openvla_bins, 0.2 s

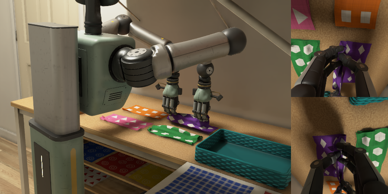R 268 95 1549, 1 95 32, -64 25 -73, 0, tips 0 -6 143, 23 1 144, 0 11 147, -23 2 144. L 132 73 1656, 0 95 33, 64 -25 73, 0, tips 0 7 144, 23 1 144, 0 -11 148, -23 2 144. Base. Camera 1373, 3 -96 -28

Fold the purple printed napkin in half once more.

121 131 120 127 128 130 0 128 128 128 128 128 128 128 128 128 128 128 128 122 130 122 127 129 130 0 128 128 128 128 128 128 128 128 128 128 128 128 128 128 128
